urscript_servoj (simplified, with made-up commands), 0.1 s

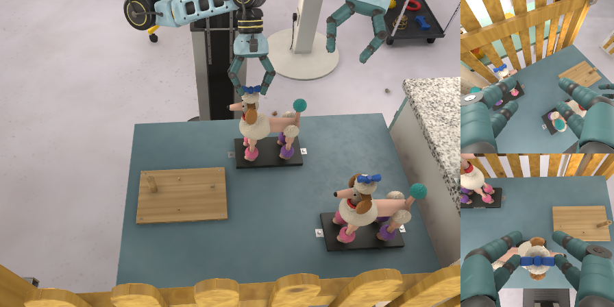R joints 22 -3 -62 104 -11 -100 149, 410 74 310, 55 2 -84, 2 -100 -1, 37, tips 19 -27 131, 19 27 131, -19 31 132, -19 -30 132. L joints 1 48 13 133 63 -80 90, 472 261 476, 63 -36 -69, -50 -87 0, 54, tips 19 35 131, 19 -35 131, -19 -35 131, -19 35 131. Torso joints 907. Base. Camera 1073 -6 981, -57 2 -82, 4 100 0
right: servoj([0.3759, -0.0545, -1.0907, 1.8175, -0.1989, -1.7497, 2.6058])
right: rq_move(170)
right: set_thumb([0.019, -0.027, 0.131])
right: set_index([0.019, 0.027, 0.131])
right: set_middle([-0.019, 0.031, 0.132])
right: set_ring([-0.019, -0.030, 0.132])
left: servoj([0.0261, 0.8398, 0.2191, 2.3289, 1.1034, -1.3985, 1.5733])
left: rq_move(133)
left: set_thumb([0.019, 0.035, 0.131])
left: set_index([0.019, -0.035, 0.131])
left: set_middle([-0.019, -0.035, 0.131])
left: set_ring([-0.019, 0.035, 0.131])
set_torso([0.907])
set_base([0.000, 0.000, 0.0000])

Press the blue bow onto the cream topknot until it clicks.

right: servoj([0.3760, -0.0530, -1.0901, 1.8190, -0.2001, -1.7519, 2.6042])
right: rq_move(169)
right: set_middle([-0.019, -0.012, 0.114])
right: set_ring([-0.019, 0.011, 0.114])
left: servoj([0.0289, 0.8409, 0.2184, 2.3286, 1.1046, -1.3999, 1.5746])
left: rq_move(132)
left: set_middle([-0.019, -0.035, 0.132])
left: set_ring([-0.019, 0.035, 0.132])
set_base([0.000, 0.000, -0.0003])
